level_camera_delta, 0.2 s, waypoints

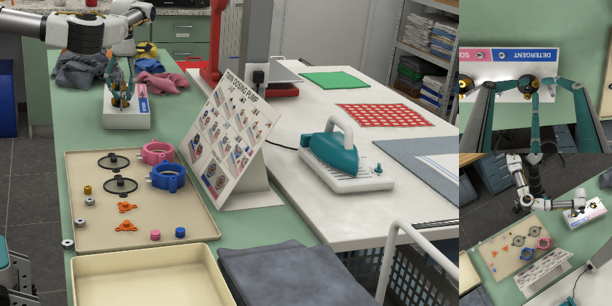R -321 647 1910, 0 100 0, -34 0 -94, 32, tips 0 -22 200, 19 11 200, -19 11 200. Base. Camera 752, 3 40 92, 100 -7 0

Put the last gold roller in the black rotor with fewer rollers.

R500461488500500500501t500500500i500500500m500501500 B500500500
